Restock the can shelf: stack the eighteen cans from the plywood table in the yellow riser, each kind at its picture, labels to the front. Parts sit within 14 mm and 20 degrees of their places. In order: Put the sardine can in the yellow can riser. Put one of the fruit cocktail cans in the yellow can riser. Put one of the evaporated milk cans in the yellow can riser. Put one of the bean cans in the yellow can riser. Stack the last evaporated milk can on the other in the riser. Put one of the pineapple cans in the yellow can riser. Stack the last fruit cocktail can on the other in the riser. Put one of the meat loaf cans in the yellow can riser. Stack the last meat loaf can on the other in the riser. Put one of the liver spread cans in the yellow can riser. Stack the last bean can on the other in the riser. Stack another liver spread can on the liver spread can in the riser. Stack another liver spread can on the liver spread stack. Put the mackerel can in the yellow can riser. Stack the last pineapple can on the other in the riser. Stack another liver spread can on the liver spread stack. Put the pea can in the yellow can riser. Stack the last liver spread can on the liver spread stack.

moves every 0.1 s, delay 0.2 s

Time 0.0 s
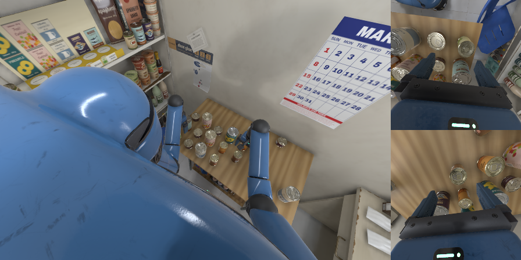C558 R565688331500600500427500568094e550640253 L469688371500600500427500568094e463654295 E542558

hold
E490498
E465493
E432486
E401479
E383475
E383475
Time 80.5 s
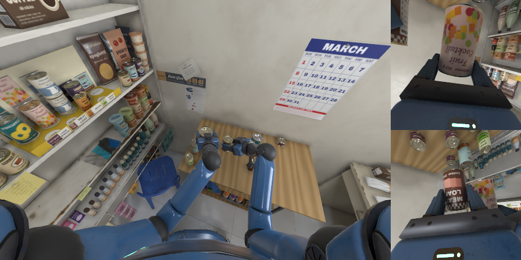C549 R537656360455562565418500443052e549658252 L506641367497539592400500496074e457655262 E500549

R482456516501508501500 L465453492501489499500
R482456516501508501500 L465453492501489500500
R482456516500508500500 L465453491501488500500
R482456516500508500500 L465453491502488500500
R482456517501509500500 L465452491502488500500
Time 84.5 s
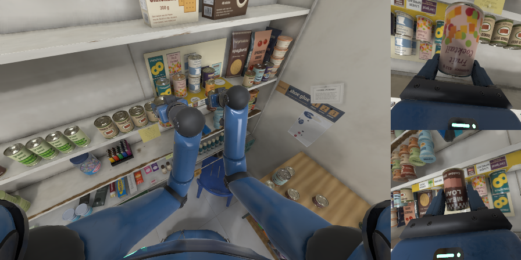C549 R514602382481562577403500476052e533636299 L463586356455538581413500451074e473639287 E500549

R491500513
R486501525
R481501535
R477499540
R475499541
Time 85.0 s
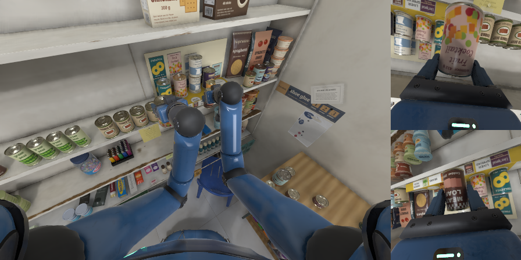C549 R511603388481562576403500476052e532634302 L463586356455538581413500451074e473639288 E500549

R475498539
R477499534
R483503526501499501500
R489508519
R494514511
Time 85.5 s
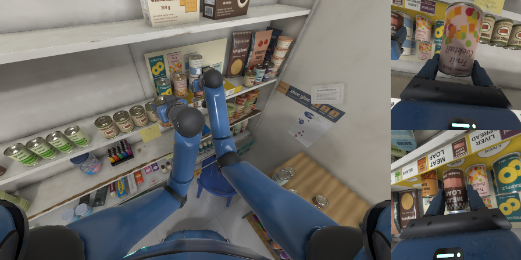C549 R498604412481562576403500476052e526623310 L463586356455538581413500451074e473639287 E500549

R497519505
R498519501
R499514499
R500509498
R500505499
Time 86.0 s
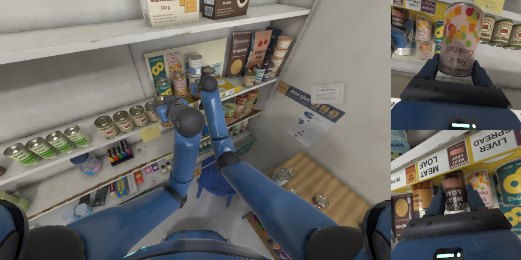C549 R495613417480561576403500475052e525623310 L463586356455538581413500451074e473639287 E500549

R500501499
hold
hold
R500501499499500500515
hold
hold
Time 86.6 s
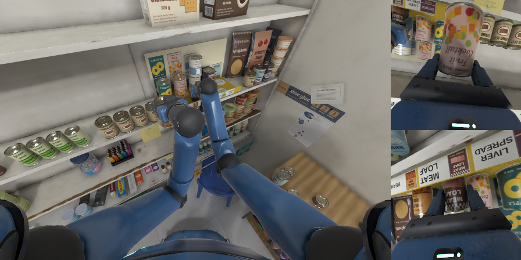C549 R495615417480561577403500475052e526625309 L463586356455538581413500451074e473639287 E500549

hold
hold
hold
R501498497
R502496492
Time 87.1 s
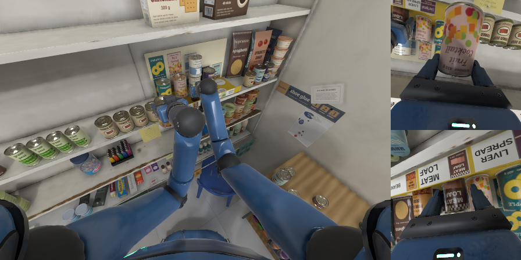C549 R495616417480562576403500475067e526624309 L463586356455538581413500451074e473639287 E500549

R504493484
R506489476
R510487467
R515487459
R521491455500502500500
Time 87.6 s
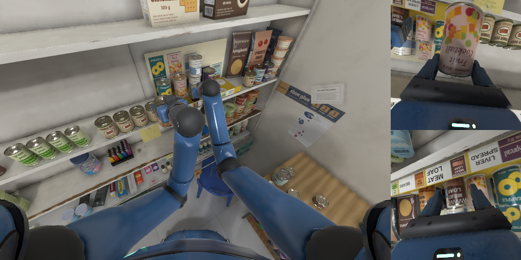C549 R497612409480562576403500475067e526627306 L463586356455538581413500451074e473639287 E500549

R528499455500504500500
R533508460499508500500
R535514469499513499500
R535518477499516499514
R534520482498518500500
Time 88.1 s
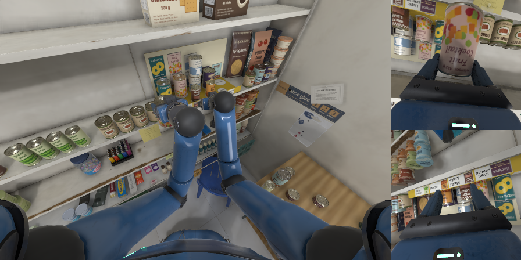C549 R511612386487562578401500484067e531638296 L463586356455538581413500452074e473639288 E500549

R534521485499519500500
R533521486499520500500
R533520486499520500500
R532520485499519500500
R532521485499519500500 L504499502
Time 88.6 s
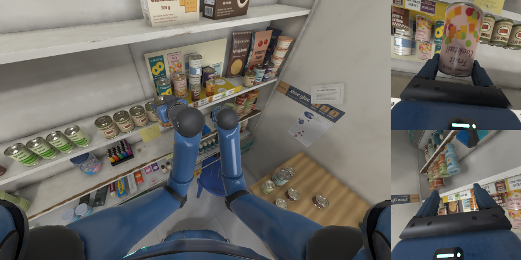C549 R529623377514563576402500518081e534647284 L463586356455538581413500451074e473639287 E500549

R532521485499519500500 L510499507
R532520485499519500500 L521498515
R532520485499519500500 L532499524
R532521484499519500500 L540500530
R532521484499519501500 L543499533
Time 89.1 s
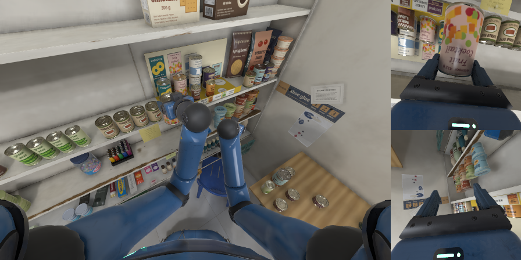C549 R545633370537564567413500549081e537651275 L468586360455538581413500451074e475637289 E500549

R532520484499519501500 L542498533
R531520483499519501500 L539498532
R530521483499519501500 L530495532
R529520483499518500500 L519490532
R529520483499518500500 L505484534
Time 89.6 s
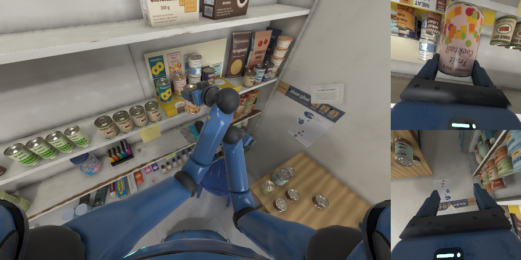C549 R562645361557566548436500577081e540654269 L490586378455538581413500451074e484627294 E500549

R529520483499519501500 L492478537
R529520483500519501500 L482475539
R529520483500519501500 L476474540
R528520483499519501500 L473477542
R528520483500519501500 L472483543
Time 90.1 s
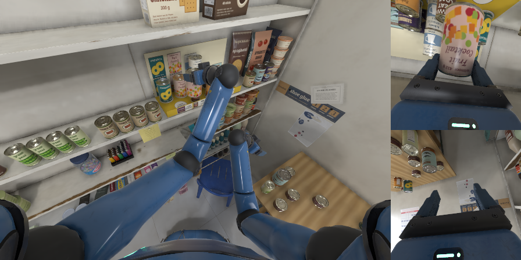C549 R580658350570568522470500596081e544655267 L491577400455538581413500451074e485613306 E500549

R528520483500519501500 L472490544
R528520482500518501500 L473495543
R528519483500518501500 L476497538
R527520483500519501500 L481498529
R527520483500519501500 L486500519
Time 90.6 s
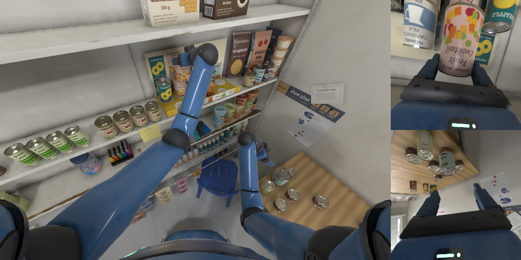C549 R596669341572569496506500600081e548655268 L477572424455538581413500451074e477599319 E500549

R527520482500518501500 L491504511
R527519482501518501500 L496506505
R527519483501519501500 L498506500
R527520483500519501500 L500503498
R526520483501518501500
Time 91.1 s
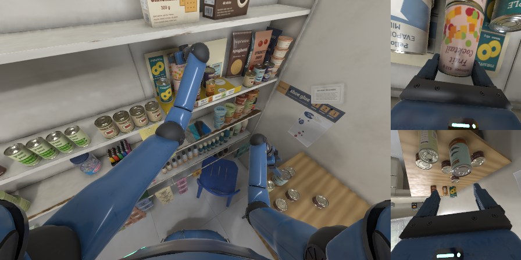C549 R609680333566570473538500593081e553653272 L472575433455538581412500452074e472594323 E500549

R524519485501517501500
R522517487500515500500
R517513490500512500500
R511508493501508500500
R506503496501504500500
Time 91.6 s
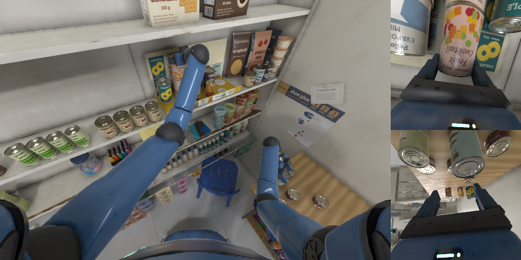C549 R623691324552571453567500575081e562649278 L472575433455537581413500452074e472595323 E500549

hold
hold
hold
hold
R500500500 L500501500500499500511
hold
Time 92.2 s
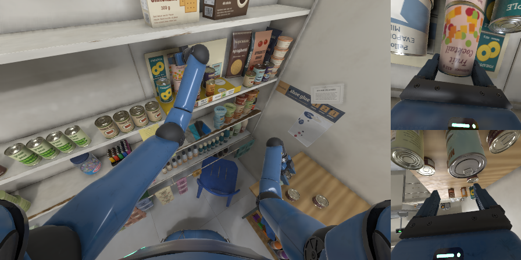C549 R626693322548572450572500569081e564648279 L472575433455537581413500452074e472595323 E500549

hold
hold
hold
hold
L500498497
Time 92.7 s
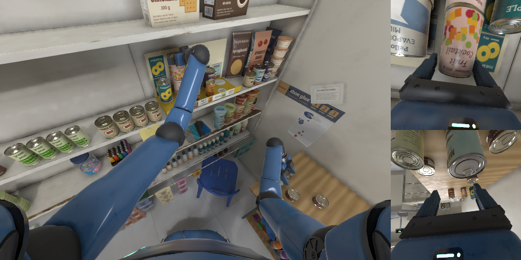C549 R626693322548572450572500569081e564648279 L472576433454538581413500451085e472595323 E500549

L503496493
L508493486
L512490478
L518489470
L523491461
L526499456
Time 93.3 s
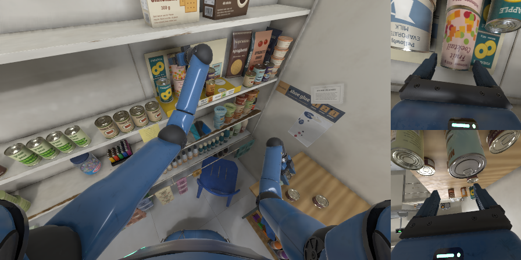C549 R626693322548572450572500569081e564648279 L474574429455537581413500451085e474598321 E500549

L526509454
L526515454
L526518455499500500500
L526522457499502500508
L526527459499505500500
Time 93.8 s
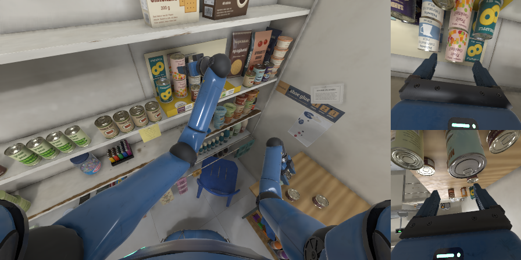C549 R626693322548572450572500569081e564648280 L488575404455537581413500451085e483610310 E500549

L526533463498507499500
L524539468497510499500
L523544473496513499500
L521548477495515498500
L521549479495517498500
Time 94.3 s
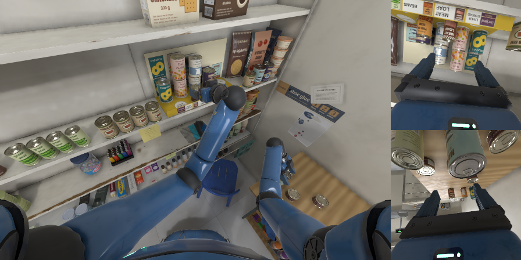C549 R626693322548572450572500569081e564648280 L502591383465540585408500462093e486626294 E500549

L520549480495517499500
L521549479495517499500
L521549478495517499500
L521549478495517500500
L521549478495517500500
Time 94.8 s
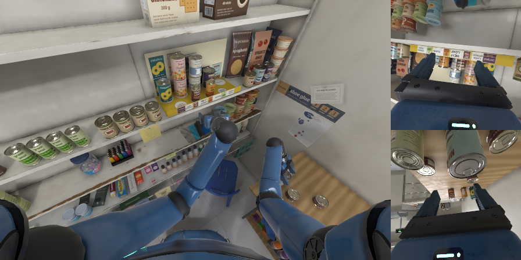C549 R626693322548572450572500569081e564648279 L514618370493549587400500492093e475643278 E500549

L521549478495517500500
L520549477495517501500
L520549477495517501500
L520549477495517501500
L520549477496517502500
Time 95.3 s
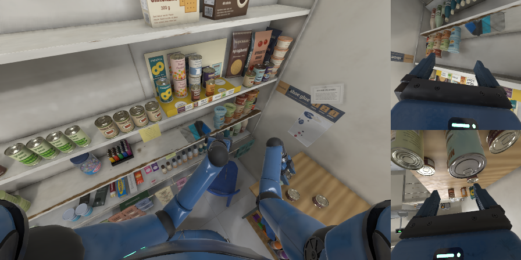C549 R626693322548572450572500569081e564648279 L525645358520557580403500524093e462653265 E500549

L520549477496517502500
L519548477496517502500
L519548476496517502500
L519549475495517503500
L519548476496517503500
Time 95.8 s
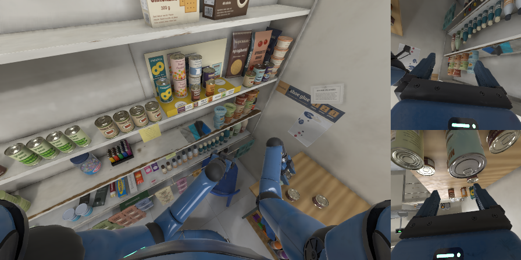C549 R626693322548572450572500569081e564648279 L536672345541564565416500554093e454656256 E500549

L517545477497516503500
L515541480497514503500
L512532484497511502500
L508521489498507501500
L504511494499504501500
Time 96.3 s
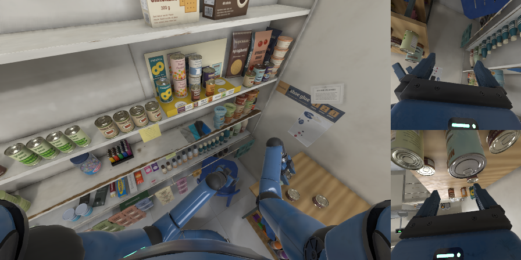C549 R626693322548572450572500569081e564648279 L545696333553570548434500575093e452657254 E500549

hold
hold
hold
hold
hold
hold
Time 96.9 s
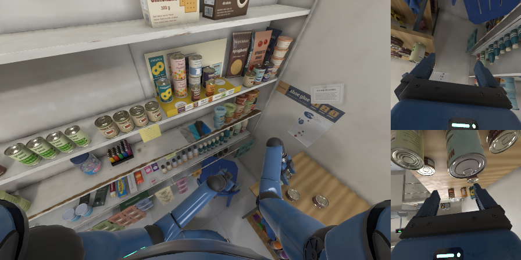C549 R626693322548572450572500569081e564648279 L548704329556572541441500581093e453657255 E500549

hold
L499499500 B499498496
B497493483
B494486467
L503500499 B491480452
B488476441
B487474436
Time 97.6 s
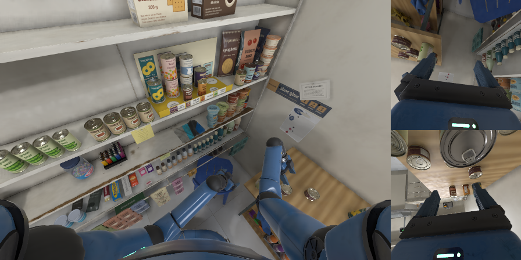C549 R627692322549571450572500569081e564648280 L549704329557572540441501581093e453657253 E500549

B487475436
B489477441
B491482452
B494488467
B497495484
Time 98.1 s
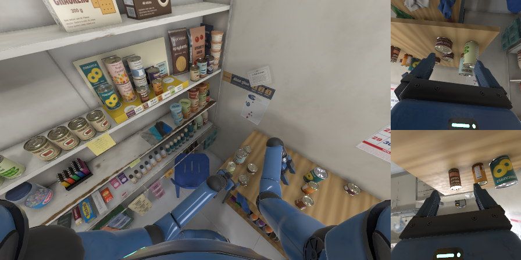C549 R626693322548572450572500569081e562648280 L547704329556572541441500581093e451657255 E500549

hold
hold
hold
hold
hold
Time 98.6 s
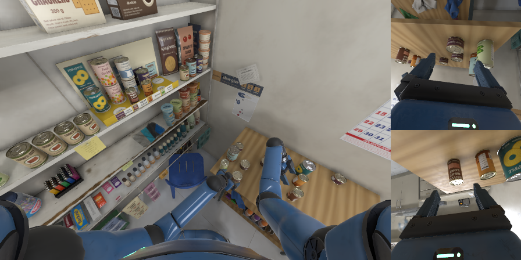C549 R626693322548572450572500569081e565648279 L548704329556572541441500581093e453657254 E500549

R505505495499500499500 L506505502 B500500500
R509510491497500497500 L510511506
R514518485495499496500 L516520511500501500500
R519526480494499494500 L521528515
R522529478495499495500 L524530517
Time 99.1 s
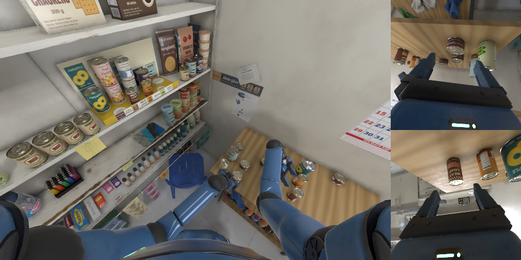C549 R629696320550569448572500569081e564648279 L550707331556572541441500581093e455656257 E500549

R521528479497500497500 L523528516
R517523483 L519523512
R512517487 L514517509
R507511492 L508511506
R504506495 L504506504
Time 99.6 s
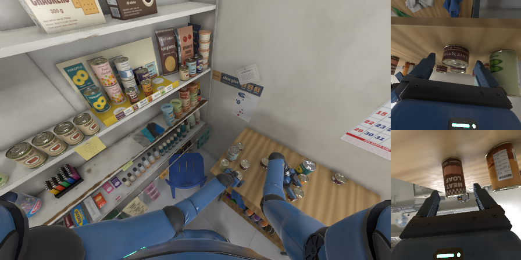C549 R639710309554562443572500569081e567648277 L562722339557572540442500581093e470649269 E500549

R502502498
hold
L500500500
hold
hold
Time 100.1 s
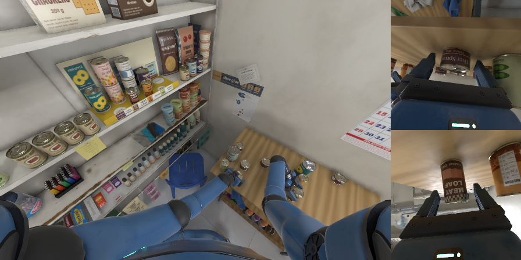C549 R641713307555562444572500570081e569648277 L564725340557572540442500581093e476645273 E500549

hold
hold
R499500500
hold
R499500500
hold
hold
R500499500500500500462 L500500500500500500461
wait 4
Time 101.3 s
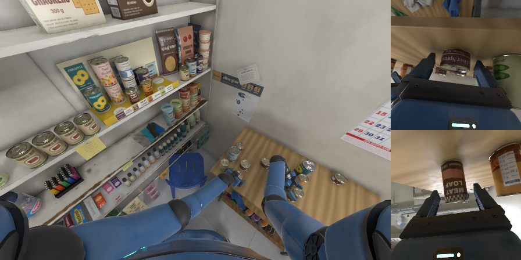C549 R641713307555562444572500570081e569648277 L564725341557572540442500581093e476645273 E500549

hold
hold
hold
R500499500 L500499500
R500494500 L500494500
R499486500500499499500 L500486500
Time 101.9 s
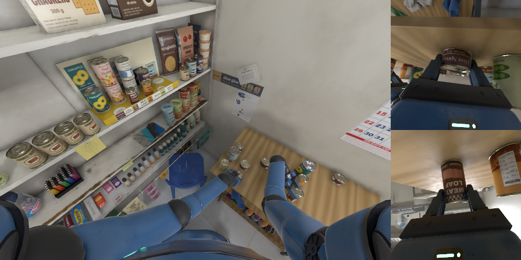C549 R641713307555562444572500570052e569648277 L564725341557572540442500581064e476645273 E500549

R497474501500498499500 L497475501
R493465503499496500500 L492465502501498500500
R486465508500492500500 L483459505501493500500
R479469512500488499500 L473458509500489500500
R473472516499485499500 L467459513500487500500
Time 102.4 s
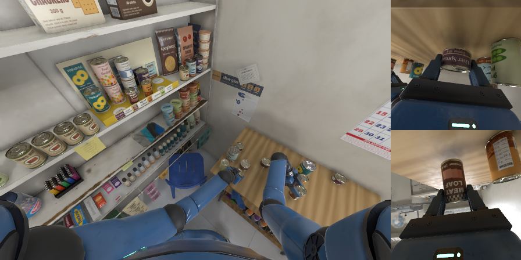C549 R639703308557562446569500572052e565651273 L563715341556572541441500581064e470649269 E500549

R470474518499483500500 L464460515500486500500
R468475519500481500500 L462461516500486500500
R468475520500481500500 L462461516500486500500
R468475520500482500500 L462461515501485500500
R468475520500482500500 L462461514501485500500
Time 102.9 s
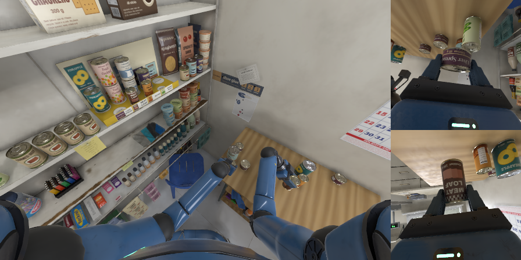C549 R625688317570562465545500589052e555655263 L545693348545572553424500565064e460654263 E500549

R468475520500481499500 L463461514500485500500
R468474520500481499500 L462461515500485500500
R467474520500481500500 L462461515500486500500
R467475520500481500500 L462461515500486500500
R466475520500482500500 L462461515500485500500
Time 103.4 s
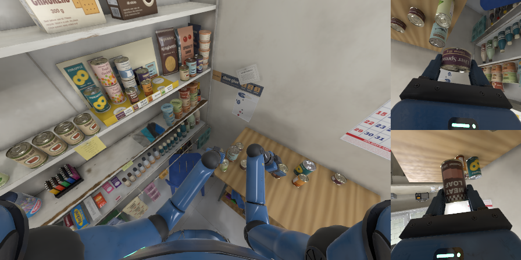C549 R607674329578562492510500599052e549657257 L524671356529572563409500541064e457654263 E500549

R466475520500482500500 L463461514500485500500
R466475521500481500500 L462460514500485501500
R466475520500481500500 L462460515500485501500
R466474520500481500500 L462461514501486500500
R465474520500481500500 L462461514501486500500
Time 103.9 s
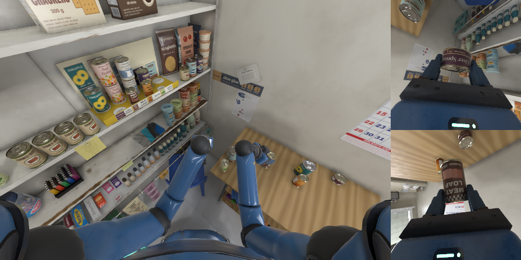C549 R590661339577562518478500598052e546657256 L506652363513572568402501518064e458652270 E500549

R465474520501481500500 L462461514500485501500
R464474520501481500500 L462461513500485501500
R464475520500481500500 L467465511500487500500
R464475519500481500500 L472470509500490500500
R464474519500481500500 L479479506500492500500
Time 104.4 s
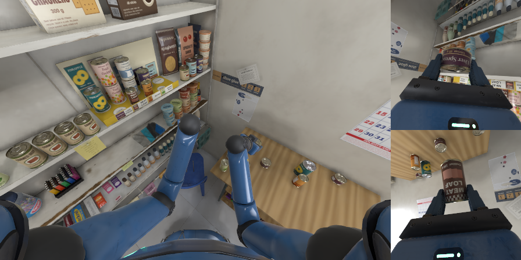C549 R569646352564562546441500581052e543656261 L483629372491572569401500487064e461645284 E500549

R464474519500481500500 L488487503500495500500
R464474518501482500500 L495493501
R464474517501482500500 L499498500
R463474517500481500500
R463474518500481500500
